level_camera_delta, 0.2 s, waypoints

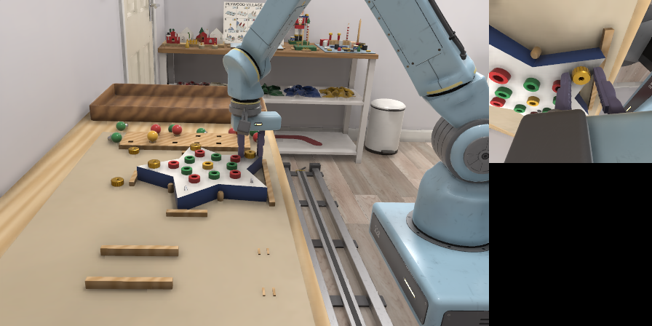R 11 358 933, 0 100 0, 98 0 19, 31. Base. Camera 1181, 1 38 92, 100 -3 0

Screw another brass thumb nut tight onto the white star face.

R502500493500447500500
